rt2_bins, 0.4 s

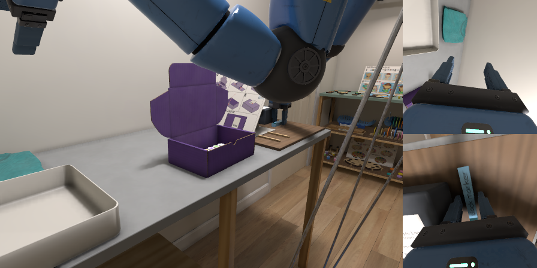R 497 -548 27, 0 -14 -99, -100 -1 0, 38. L 477 481 364, 84 0 -54, 54 0 84, 70. Base. Camera -21 600 311, 64 -71 -28, -74 -67 0

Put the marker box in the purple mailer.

0 128 128 128 128 128 128 254 128 128 128 128 128 128 64 128 128 128
